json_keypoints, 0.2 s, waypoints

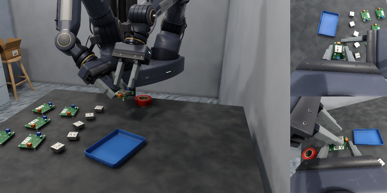R 406 -401 100, 75 32 -58, 39 -92 0, 64. L 428 -393 128, 21 -50 -84, -92 -39 1, 38. Camera 1040 -834 396, -70 60 -38, 65 76 0
{"right": {"points": [316.8, -439.4, 170.1, 390.2, -362.8, 100.1, 422.8, -440.0, 99.9]}, "left": {"points": [402.8, -332.2, 228.3, 401.2, -404.1, 127.9, 454.4, -381.4, 127.5]}}

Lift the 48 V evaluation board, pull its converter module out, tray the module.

{"right": {"points": [317.0, -439.3, 170.2, 391.7, -367.5, 99.4, 420.9, -435.2, 99.8]}, "left": {"points": [404.0, -336.6, 211.3, 402.7, -408.1, 110.7, 455.9, -385.5, 110.5]}}
